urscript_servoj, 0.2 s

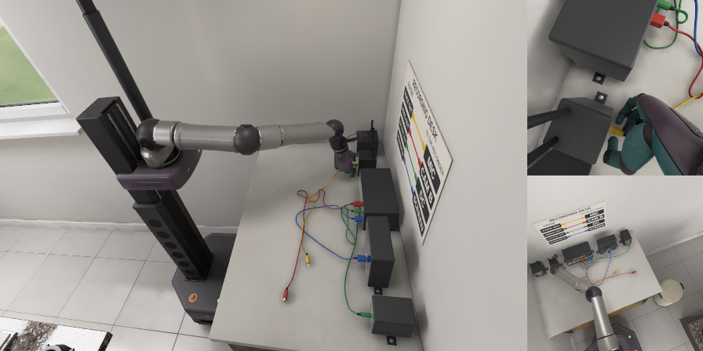R joints 4 94 66 39 99 -58 -39, 774 200 35, 36 61 -70, -3 -74 -67, 12, tips 17 28 106, 17 66 108, 6 43 74, -10 40 66, -21 39 59. Torso joints 808. Base. Camera 694 -759 911, -24 70 -68, 97 16 -18
servoj([0.0645, 1.6349, 1.1523, 0.6790, 1.7319, -1.0104, -0.6727])
rq_move(224)
set_thumb([0.017, 0.028, 0.106])
set_index([0.017, 0.066, 0.108])
set_middle([0.006, 0.043, 0.074])
set_ring([-0.010, 0.040, 0.066])
set_little([-0.021, 0.039, 0.059])
set_torso([0.808])
set_base([0.000, 0.000, 0.0000])

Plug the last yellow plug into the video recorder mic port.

servoj([0.0723, 1.6294, 1.1514, 0.6922, 1.7309, -1.0108, -0.6679])
set_thumb([0.017, 0.027, 0.107])
set_middle([0.006, 0.044, 0.074])
set_ring([-0.010, 0.040, 0.065])
